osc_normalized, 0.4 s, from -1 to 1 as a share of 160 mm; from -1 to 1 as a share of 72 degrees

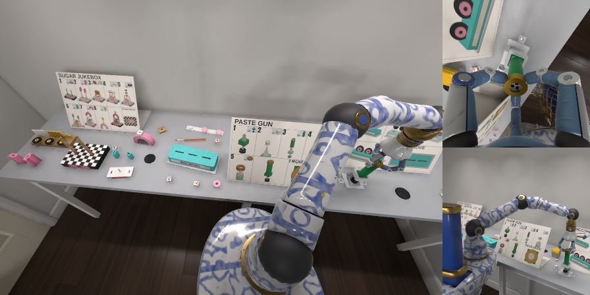R 336 -510 159, 1 1 -100, -94 35 0, 32, tips 0 -24 132, 20 11 131, -21 11 131. Base. Camera 14 143 779, 60 -6 -79, -11 -99 0

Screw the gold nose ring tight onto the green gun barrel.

[-0.006, 0.000, 0.000, 0.002, 0.008, -0.341, 0.77, 0.000, 0.000, 0.000, 0.000, 0.000, 0.000, 0.000, 0.000, 0.000, 0.000, 0.000, 0.000]
